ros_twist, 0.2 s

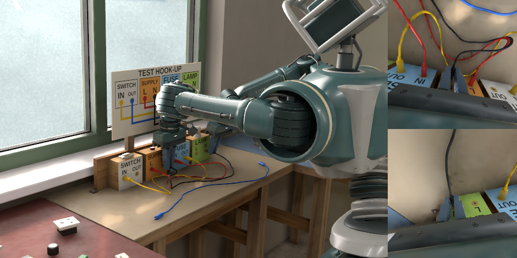R 565 -201 46, 31 0 -95, 0 100 0, 10. L 570 31 44, 3 -2 -100, 1 100 -2, 10. Base. Camera -407 1124 554, 60 -75 -25, -77 -63 3

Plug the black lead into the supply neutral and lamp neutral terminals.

right_twist: {linear: {x: 0.011, y: 0.000, z: 0.001}, angular: {x: 0.00, y: 0.00, z: 0.00}}
right_gripper: {position: 0.000}
left_twist: {linear: {x: 0.014, y: 0.001, z: 0.000}, angular: {x: 0.01, y: -0.01, z: 0.00}}
left_gripper: {position: 0.000}
cmd_vel: {linear: {x: 0.000, y: 0.000}, angular: {z: 0.00}}
